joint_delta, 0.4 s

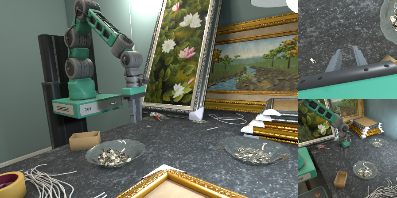R joints -3 6 23 111 1 40 -7, 453 20 88, 1 -1 -100, 17 -99 1, 34. Torso joints 485. Camera 1041 -556 304, -65 74 -16, 76 65 -7

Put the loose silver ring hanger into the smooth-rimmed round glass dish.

R360473517542491471508500
